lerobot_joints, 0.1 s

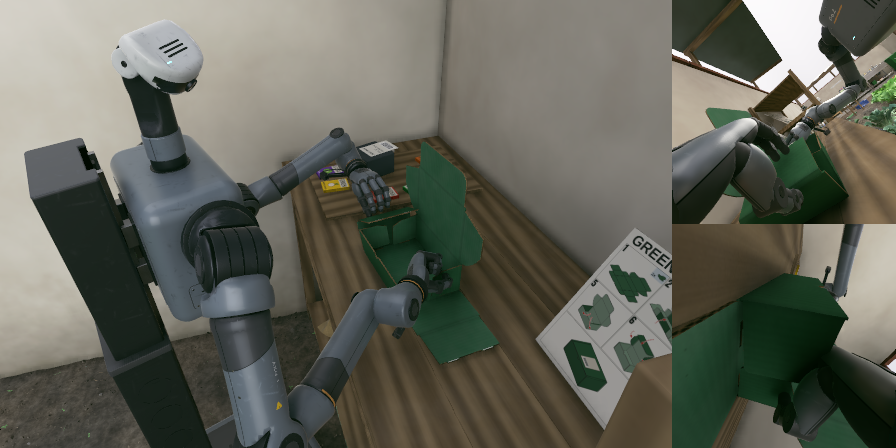R joints -16 35 -21 124 10 -14 -56, 545 -201 891, 93 -18 -32, 24 96 15, 0, tips 18 36 107, 24 50 108, 6 45 64, -14 43 56. L joints 28 17 2 83 102 -99 -71, 537 83 921, -12 -69 -71, 13 70 -71, 52, tips 17 -13 123, 27 -81 125, 6 -81 125, -16 -81 121. Torso joints 635. Base. Camera -70 -776 1613, 41 71 -57, 84 -53 -6
{"right_j1.pos": -16.0, "right_j2.pos": 34.7, "right_j3.pos": -21.1, "right_j4.pos": 124.2, "right_j5.pos": 9.9, "right_j6.pos": -13.9, "right_j7.pos": -56.0, "right_grip.pos": 0, "right_thumb_x.pos": 18.3, "right_thumb_y.pos": 36.1, "right_thumb_z.pos": 107.5, "right_index_x.pos": 24.2, "right_index_y.pos": 50.0, "right_index_z.pos": 108.4, "right_middle_x.pos": 5.6, "right_middle_y.pos": 44.8, "right_middle_z.pos": 63.6, "right_ring_x.pos": -13.6, "right_ring_y.pos": 43.0, "right_ring_z.pos": 56.1, "left_j1.pos": 27.9, "left_j2.pos": 17.5, "left_j3.pos": 2.3, "left_j4.pos": 82.7, "left_j5.pos": 102.0, "left_j6.pos": -98.9, "left_j7.pos": -70.9, "left_grip.pos": 54, "left_thumb_x.pos": 17.0, "left_thumb_y.pos": -12.9, "left_thumb_z.pos": 123.3, "left_index_x.pos": 26.6, "left_index_y.pos": -80.8, "left_index_z.pos": 124.8, "left_middle_x.pos": 5.6, "left_middle_y.pos": -81.1, "left_middle_z.pos": 124.6, "left_ring_x.pos": -15.6, "left_ring_y.pos": -81.1, "left_ring_z.pos": 121.0, "t1.pos": 635.4, "forward.pos": 0.0, "left.pos": 0.0, "turn_left.pos": 0.0}

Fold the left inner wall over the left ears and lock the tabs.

{"right_j1.pos": -17.1, "right_j2.pos": 31.5, "right_j3.pos": -21.1, "right_j4.pos": 122.5, "right_j5.pos": 6.8, "right_j6.pos": -11.2, "right_j7.pos": -58.6, "right_grip.pos": 0, "right_thumb_x.pos": 19.5, "right_thumb_y.pos": 44.4, "right_thumb_z.pos": 103.7, "right_index_x.pos": 23.3, "right_index_y.pos": 42.3, "right_index_z.pos": 103.2, "right_middle_x.pos": 5.6, "right_middle_y.pos": 44.8, "right_middle_z.pos": 63.5, "right_ring_x.pos": -13.4, "right_ring_y.pos": 42.6, "right_ring_z.pos": 56.5, "left_j1.pos": 28.8, "left_j2.pos": 17.4, "left_j3.pos": 2.1, "left_j4.pos": 81.4, "left_j5.pos": 101.9, "left_j6.pos": -99.0, "left_j7.pos": -71.3, "left_grip.pos": 53, "left_thumb_x.pos": 16.3, "left_thumb_y.pos": -12.8, "left_thumb_z.pos": 123.2, "left_index_x.pos": 27.1, "left_index_y.pos": -80.9, "left_index_z.pos": 124.8, "left_middle_x.pos": 5.6, "left_middle_y.pos": -81.4, "left_middle_z.pos": 124.6, "left_ring_x.pos": -16.1, "left_ring_y.pos": -81.3, "left_ring_z.pos": 121.0, "t1.pos": 635.0, "forward.pos": 0.0, "left.pos": 0.0, "turn_left.pos": 0.0}
